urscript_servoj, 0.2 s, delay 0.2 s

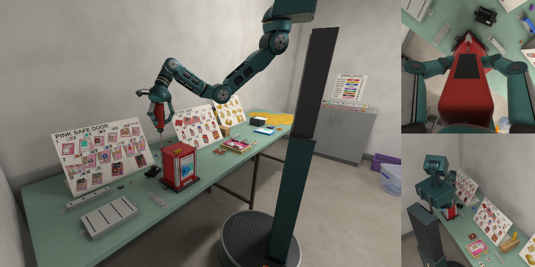R joints -41 42 83 27 -92 143, 461 395 321, 3 3 -100, -6 -100 -3, 38, tips 0 -31 151, 25 14 151, -19 11 150. Torso joints 826. Base. Camera -67 1010 559, 44 -83 -35, -88 -47 1
servoj([-0.7106, 0.7304, 1.4426, 0.4794, -1.6001, 2.4909])
rq_move(190)
set_thumb([0.000, -0.031, 0.151])
set_index([0.025, 0.014, 0.151])
set_middle([-0.019, 0.011, 0.150])
set_torso([0.826])
set_base([0.000, 0.000, 0.0000])

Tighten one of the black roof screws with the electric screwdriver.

servoj([-0.7116, 0.7257, 1.4212, 0.4768, -1.5832, 2.4848])
rq_move(215)
set_thumb([0.000, 0.003, 0.133])
set_index([-0.015, -0.011, 0.120])
set_middle([0.016, -0.009, 0.125])
